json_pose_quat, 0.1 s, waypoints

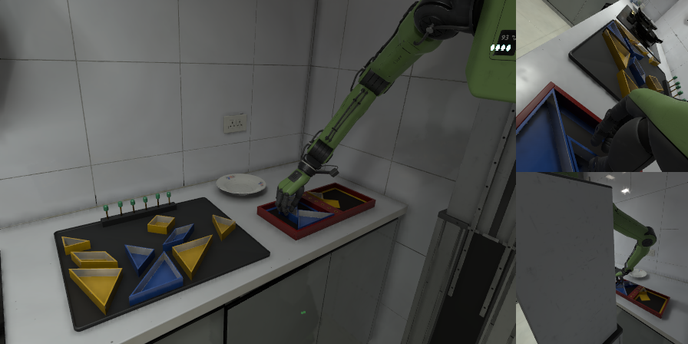R 169 -494 48, -2 -15 -99, 100 3 -3, 13, tips 15 33 125, 24 61 126, 7 61 125, -10 40 66. Base. Camera 787 252 550, -51 -78 -36, -85 53 6
{"arm": {"position": [0.169, -0.494, 0.048], "rotation": [0.046, 0.695, 0.715, -0.063], "gripper": 0.013, "thumb": [0.015, 0.033, 0.125], "index": [0.024, 0.061, 0.126], "middle": [0.007, 0.061, 0.125], "ring": [-0.010, 0.040, 0.066]}, "base": [0.000, 0.000, 0.000]}

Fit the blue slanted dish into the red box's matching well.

{"arm": {"position": [0.168, -0.499, 0.069], "rotation": [0.016, 0.706, 0.704, -0.077], "middle": [0.007, 0.060, 0.125]}}
